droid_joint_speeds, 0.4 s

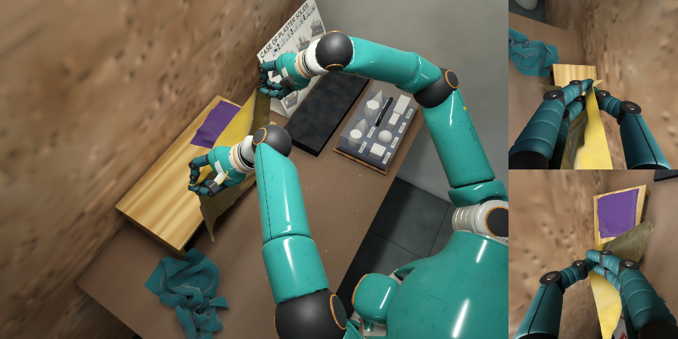R joints 110 68 -60 84 -101 85 39, 620 -256 485, 68 2 -73, -73 -2 -68, 0, tips 0 -4 142, 12 -2 144, -12 6 147. L joints 144 27 -115 66 -81 78 61, 616 44 448, 65 36 -68, 75 -13 65, 0, tips 0 -1 143, 12 -6 147, -12 -2 147. Torso joints 478. Base. Camera 278 268 1121, 31 -41 -86, -83 -55 -4

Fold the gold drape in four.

[0.00, 0.00, 0.00, 0.00, 0.00, 0.00, 0.00, 1.00, 0.000, 0.000, 0.000, 0.000, 0.000, 0.000, 0.000, 0.000, 0.000, 0.00, -0.04, -0.01, -0.04, 0.00, 0.04, -0.01, 1.00, 0.000, 0.000, 0.000, 0.000, 0.000, 0.000, 0.000, 0.000, 0.000, 0.000, 0.000, 0.000, 0.000]
